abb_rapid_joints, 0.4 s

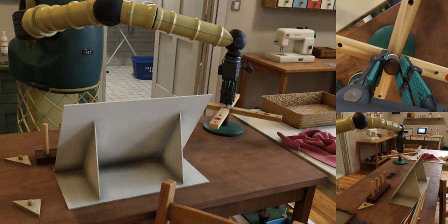R joints 105 -3 66 57 116 78 29, 879 202 133, 1 0 -100, 42 -91 0, 28. Torso joints 576. Camera 1692 -1020 567, -64 69 -33, 71 70 8
MoveAbsJ [105.2,-2.8,65.8,57.5,116.5,78.0,29.2], vmax, fine, tool0;
g_MoveTo 28.4;
Set_torso [576.1];

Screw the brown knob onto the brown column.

MoveAbsJ [105.0,-2.8,65.5,57.6,116.5,77.7,30.3], vmax, fine, tool0;
g_MoveTo 0.0;
